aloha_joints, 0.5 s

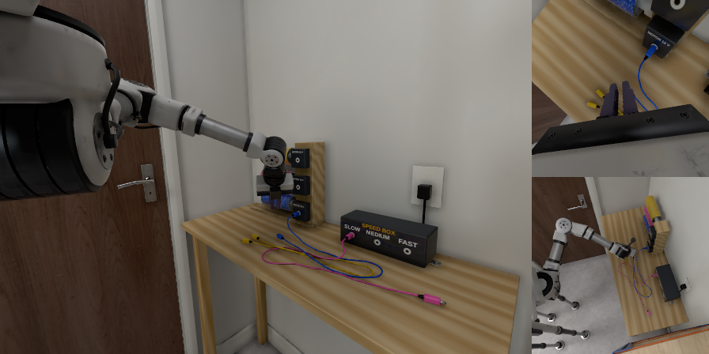R joints -58 107 109 110 117 68 -101, 805 131 122, 45 34 -82, 63 -78 2, 9. Torso joints 688. Base. Camera 190 -327 345, 77 62 -16, 62 -78 -4
[-1.009, 1.864, 1.902, 1.925, 2.045, 1.192, -1.768, 0.09, 0.688, 0.000, 0.000, 0.000]

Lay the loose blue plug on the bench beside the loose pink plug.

[-0.851, 1.735, 1.990, 1.798, 2.025, 1.458, -2.222, 0.09, 0.688, 0.000, 0.000, 0.000]
